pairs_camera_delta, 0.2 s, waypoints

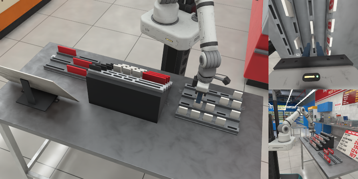R 293 41 1237, -3 72 70, -34 65 -68, 20. Base. Camera 957, 3 -71 -70

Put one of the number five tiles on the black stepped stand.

position x=-1 y=+11 z=+11 | base forward=+0 left=+0 turn_left=+0.0
